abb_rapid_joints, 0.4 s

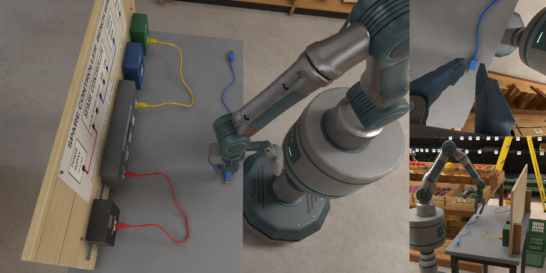R joints -22 25 121 5 42 -73, 409 168 902, -16 -1 -99, -99 -3 16, 25. Torso joints 164. Base. Camera 548 491 1801, -5 -43 -90, -99 -6 8
MoveAbsJ [-22.0,25.4,121.3,4.7,41.8,-73.3], vmax, fine, tool0;
g_MoveTo 24.8;
Set_torso [164.0];
Set_base [0.0,0.0,0.0];

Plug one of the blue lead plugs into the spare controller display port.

MoveAbsJ [-21.1,28.9,123.4,5.1,36.2,-74.2], vmax, fine, tool0;
Set_base [0.0,0.1,0.0];
